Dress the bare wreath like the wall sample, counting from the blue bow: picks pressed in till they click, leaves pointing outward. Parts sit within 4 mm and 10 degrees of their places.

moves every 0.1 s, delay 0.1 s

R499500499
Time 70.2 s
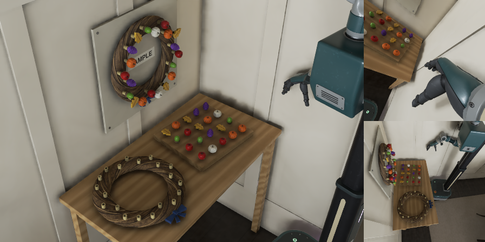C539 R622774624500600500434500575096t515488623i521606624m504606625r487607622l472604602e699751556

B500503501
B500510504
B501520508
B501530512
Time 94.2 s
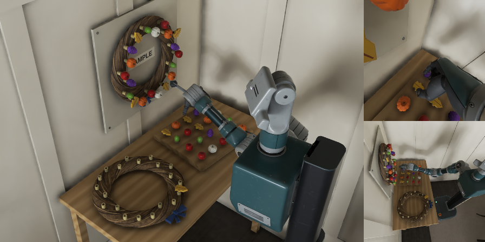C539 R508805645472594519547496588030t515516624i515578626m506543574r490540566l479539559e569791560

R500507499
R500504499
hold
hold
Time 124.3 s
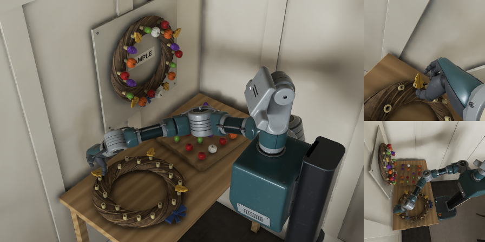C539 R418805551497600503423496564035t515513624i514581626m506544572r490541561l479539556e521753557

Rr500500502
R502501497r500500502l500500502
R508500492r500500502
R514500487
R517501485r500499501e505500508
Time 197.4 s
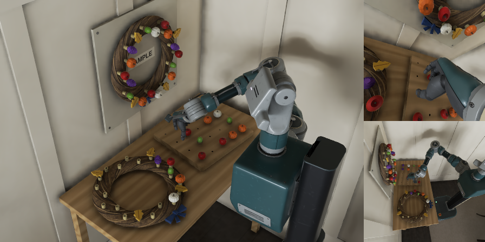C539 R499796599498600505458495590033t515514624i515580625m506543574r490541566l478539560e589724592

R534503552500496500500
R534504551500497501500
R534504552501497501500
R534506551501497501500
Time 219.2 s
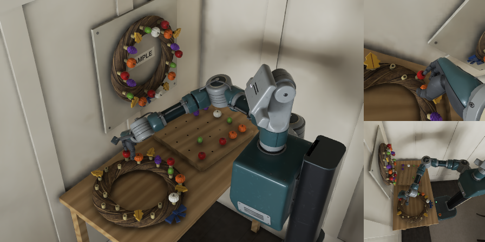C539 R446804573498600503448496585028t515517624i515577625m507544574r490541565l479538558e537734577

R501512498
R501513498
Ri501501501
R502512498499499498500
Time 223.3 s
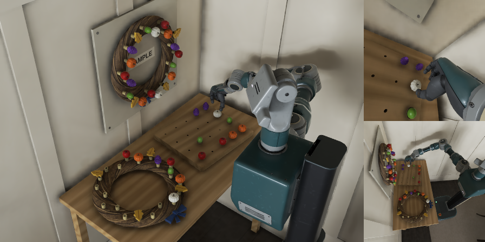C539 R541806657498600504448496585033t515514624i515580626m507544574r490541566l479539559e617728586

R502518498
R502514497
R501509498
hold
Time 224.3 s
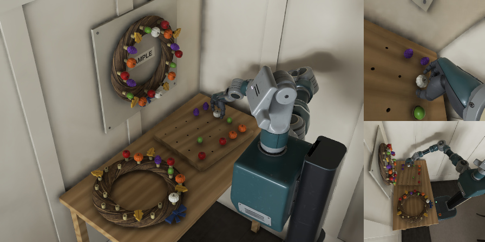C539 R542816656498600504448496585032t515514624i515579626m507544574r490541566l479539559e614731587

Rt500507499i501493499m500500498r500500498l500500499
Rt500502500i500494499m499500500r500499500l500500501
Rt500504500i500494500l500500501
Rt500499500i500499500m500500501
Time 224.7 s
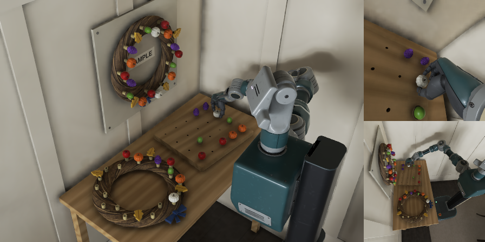C539 R542816656498600504448496585022t515520624i515572625m506544573r491541565l479539559e614731587

Rt501505499i501496499m500500499r499500499l500500499
Ri501495499m500500497r500500497l501500497
Rt500507499i500494499r500500497
Rm500500497r500500497l501500497
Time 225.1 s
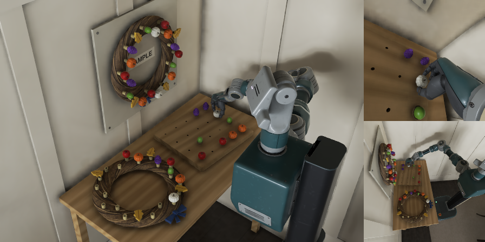C539 R542816656498600504448496585021t515521624i516571625m506543573r490540565l479539559e614731587

Rm500500497r500500497l500500498
Rm500500497r500500497l500500498
R500499498i501494499m500500497l500501498
R500492498
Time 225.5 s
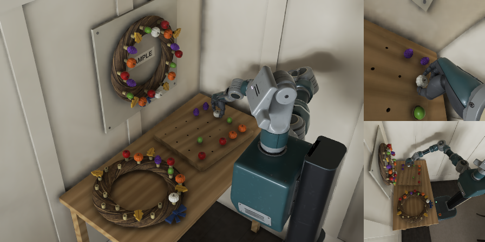C539 R542816656498600504448496585021t515521624i515571625m506543568r490540561l479539555e614731587

R500483498m500501498r500501498l500501498
R499472498
R497464495
R486464484r499502499
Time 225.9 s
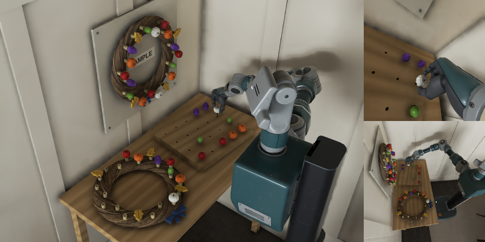C539 R542807656498600504448496585021t515521624i515571625m506544566r490540559l479540553e617730586

R475469472
R464477461500500500500
R458484455
R456490452
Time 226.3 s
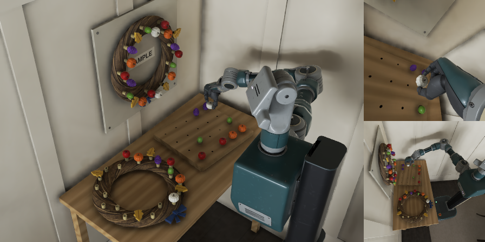C539 R530795644497600504448495585021t515521624i515571625m506544566r490542558l478540553e619728585

R455493452
R456496451e471496510
R456497451e466495510
R455496452e461496509
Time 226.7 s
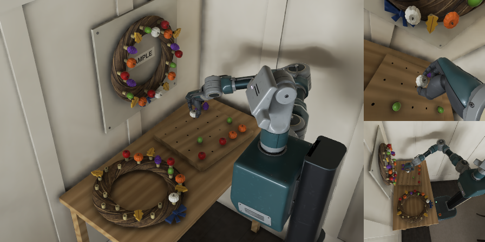C539 R511792624497600504448495585021t515521624i515571625m506544566r490542558l478540553e609728589

R456497452e457499507
R456497452500500499500e453500505
R456499451e451499503
R455499452e448498500
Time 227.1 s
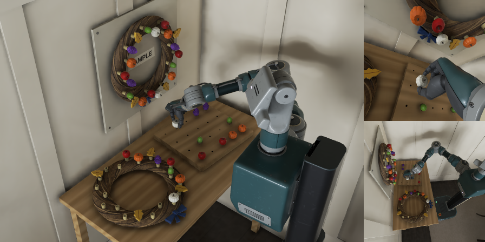C539 R492791604498600504448496586021t515521624i515571625m506544566r490542558l478540553e591727592

R455498453
R456498452
R456499452
R454500453e444500483
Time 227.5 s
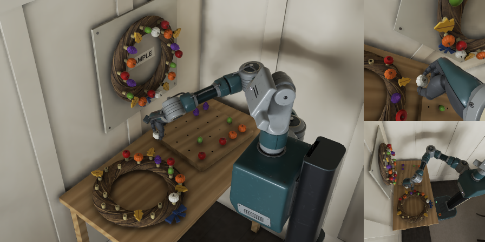C539 R473790584498600504448496586021t515521624i515571625m506544566r490542558l478540553e568728591

R453500454e443498478
R452500458
R453502465
R457502480
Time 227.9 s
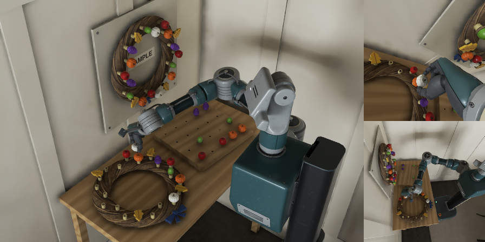C539 R452790566498600504448496586021t515521624i515571625m506544566r490542558l478540553e544729582

R464504495
R472505508
R479507513e488501490
R488508510
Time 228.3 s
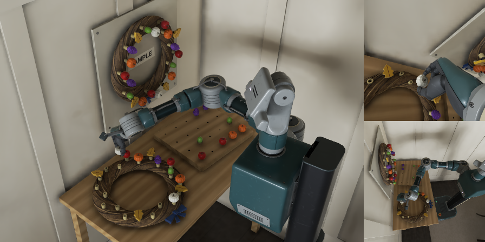C539 R438791565498600503449496586021t515521624i515571625m506544566r490542558l478540553e531732573

R495508504
R499506500
R500504499
hold
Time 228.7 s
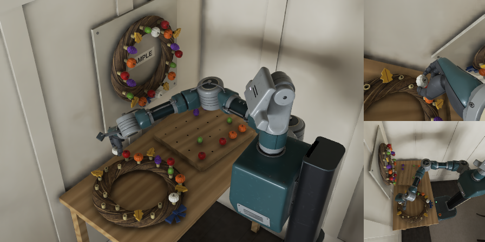C539 R435794567498600503448496586021t515521624i515571625m506544566r490542558l478540553e529733571

hold
hold
R501510498
R502520498
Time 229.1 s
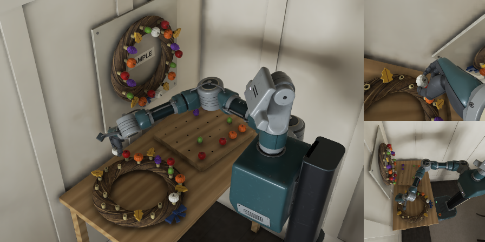C539 R435795567498600504448496586021t515521624i515571625m506544566r490542558l478540553e529733571

R502524498501499500500
R502521498
R501516498
R501513498
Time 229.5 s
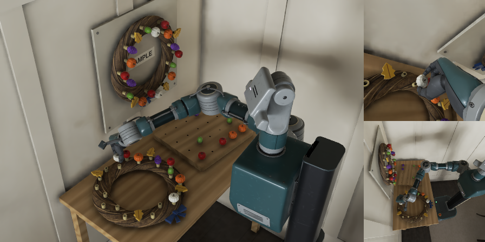C539 R436804567498600504448495585021t515521624i515571625m506544566r490542558l478540553e529738570

R500509499
R501507499
R501505499
hold
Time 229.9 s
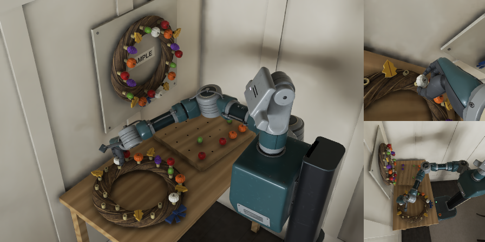C539 R436807567498600504448495585021t515521624i515571625m506544566r490542558l478540553e528740570

hold
R500500499
Rt501504499i501496499
R500503499t500501500i500499500e499497499
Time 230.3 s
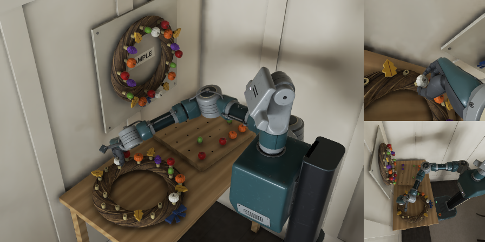C539 R436808567498600504448495585021t515521624i515571625m506544566r490542558l478540553e529740570

R500505499t500499500i500501500e497497498
R500505499t500499500i500501500e497499498
Rt500498500i500502500
Rt500497500i500503500
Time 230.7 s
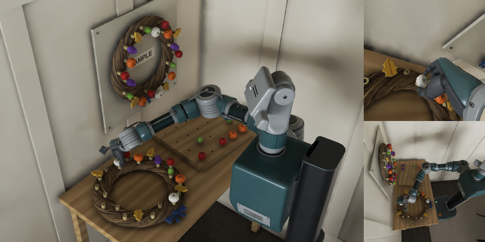C539 R436809567498600504448495585023t515520624i515572625m506544566r490542558l478540553e528740569

R501498498t500494500i500507500m500500501r500500501l500500501
R502492497t500496500m500499505r500498503
R503486496t500497500m500500506r500498504l500500502
R505484492m500500506r500498504
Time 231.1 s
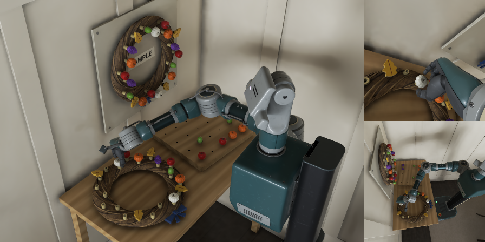C539 R436807567498600504448495585031t515515624i515579625m506544569r490541560l478540554e528740570

R507486488m500500504l500500502
R508492484r500500502
R509499485r500500502l500500502
R506505489r500500502
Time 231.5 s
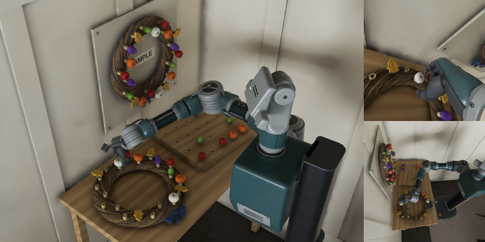C539 R439802562497600504448495585032t515514624i515579625m506544574r490540563l478540556e530737571

R504508494r500500502l500500502
R501510497
R501510499l501500501
R501510499i500501500
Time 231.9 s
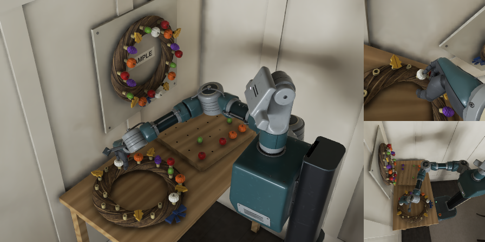C539 R440804560497600505448494585032t515514624i515579625m506544574r490540566l478540558e530738571

R501511499l501499501
Ri500501501
hold
hold
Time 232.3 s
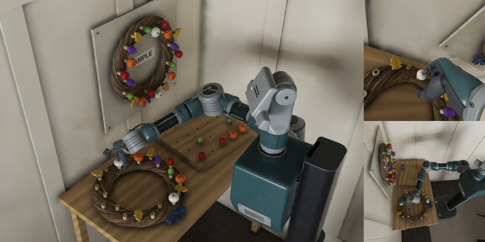C539 R440805560496600506448493585032t515514624i515579625m506544574r490540566l479540559e529739571

R502511498i500502501
R502512498
hold
Ri501503501
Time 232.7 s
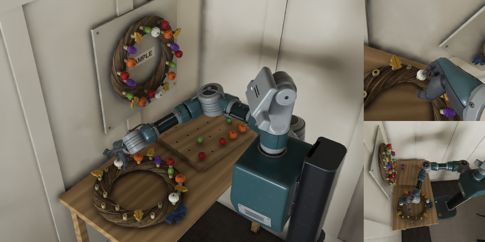C539 R440805560496600506448493585032t515514624i514579625m506544574r490540566l479539559e529739571

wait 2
R501499499t500505501i500496501e499492501
R501488500i500495500
R507483504t500505500
R518483509t501504499i501495499
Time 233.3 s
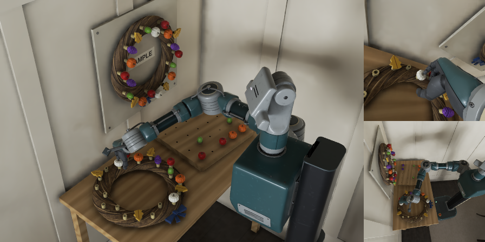C539 R440803561497600505448494585027t515517625i515576626m506544574r490540566l479539559e529737571

R532487517t501512498i502487498m500500498r500501498l500500499
R543492524t500502500i500497500m500500501r500501500l500500501
R550496529t500509499i500492499m500500499r500501498l500500499e548491529
R552497530t500494501i499507501m500500501r500500501l500500501e553490527
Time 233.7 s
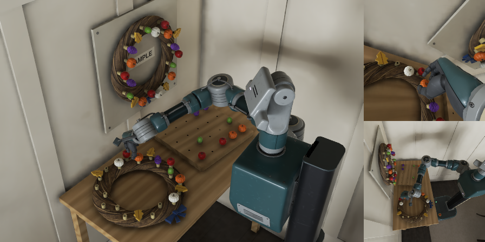C539 R452798567497600505448495585014t516526623i516567624m506543573r490540565l479539559e541734580

R553498530t500495501m500500501e555492523
R553500530e557493519
R553501530e560493515
R553501530e560494510
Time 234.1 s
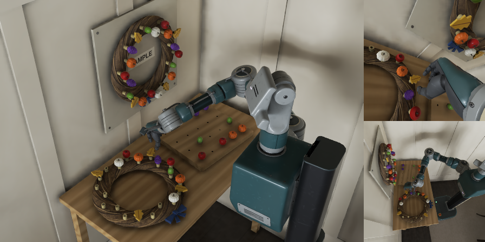C539 R474797581497600505448495585022t515521625i515573625m506543574r490540566l478539560e564731590

R553502530e563495506
R553503531e564496501
R553503531e563496496
R552504530
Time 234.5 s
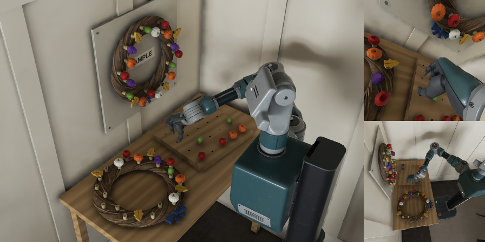C539 R497797594497600504447495585022t515521625i515573625m506543574r490540566l478539560e590729592

R547507526
R539509521
R525511514
R514512508500501500500
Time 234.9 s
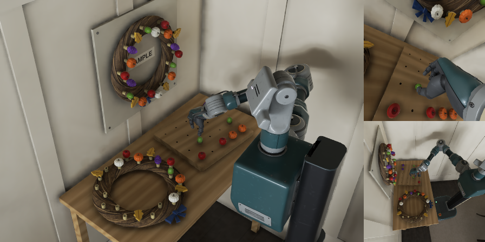C539 R517800606498600504447495585022t515521625i515573625m506543574r490540566l478539560e612729588

R505511503
R502509500
R500506498
R500504498
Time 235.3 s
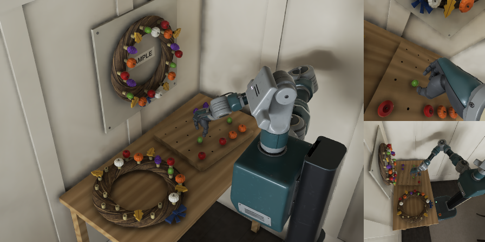C539 R520804608498600504448495585022t515521625i515573625m506543574r490540566l478539560e614730587

hold
hold
hold
R499510499
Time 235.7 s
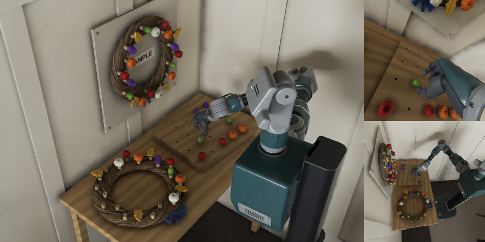C539 R520805608498600504448495585022t515521625i515573625m506543574r490540566l478539560e614730587

R498518499
R498521499
R499517499499500501500
R500513498
